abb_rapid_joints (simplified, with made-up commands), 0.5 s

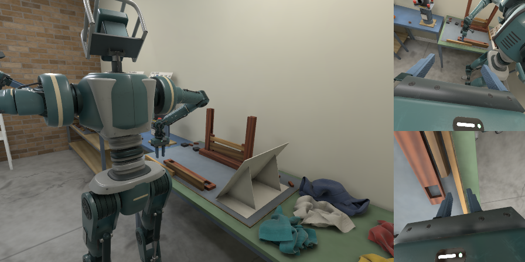R joints 61 80 -104 121 -119 58 50, 285 -351 98, 0 0 -100, 0 100 0, 34. L joints 96 83 -75 106 150 -83 -61, 362 258 528, -3 -86 -51, -100 4 0, 110. Torso joints 480. Base. Camera -802 334 620, 71 -65 -26, -67 -74 3
T_ROB_R: MoveAbsJ [61.4,79.8,-104.1,120.7,-119.4,57.6,50.3], v10, fine, tool0;
T_ROB_R: g_MoveTo 33.7;
T_ROB_L: MoveAbsJ [96.5,82.9,-74.6,106.0,150.2,-83.0,-61.0], v10, fine, tool0;
T_ROB_L: g_MoveTo 110.0;
Set_torso [479.8];
Set_base [0.0,0.0,0.0];

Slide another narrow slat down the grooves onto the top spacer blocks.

T_ROB_R: MoveAbsJ [58.7,75.2,-104.6,114.5,-120.6,54.2,50.6], v80, fine, tool0;
